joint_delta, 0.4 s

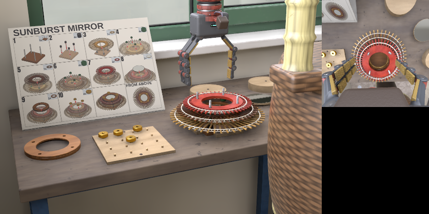R joints -19 14 44 99 1 23 12, 475 156 130, 0 0 -100, 11 -99 0, 120. Torso joints 320. Camera -647 569 474, 92 -23 -33, -25 -97 -3

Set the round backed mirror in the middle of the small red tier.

R620536484456491525390500
